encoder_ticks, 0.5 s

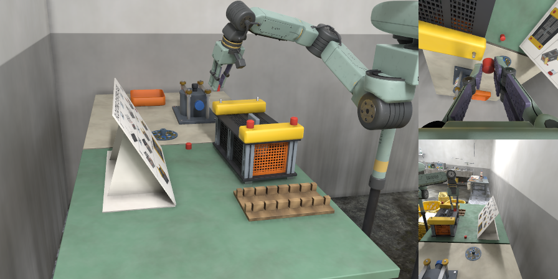R joints 84 114 -71 104 -88 101 -93, 663 -287 256, 18 -39 -90, 91 41 1, 20. Torso joints 598. Base. Camera 898 1010 549, -15 -92 -35, -99 15 2
3006,3340,1243,3230,1047,3197,995,20,598,0,0,2048

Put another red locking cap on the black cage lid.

3060,3303,1231,3259,1015,3183,982,0,597,0,0,2048
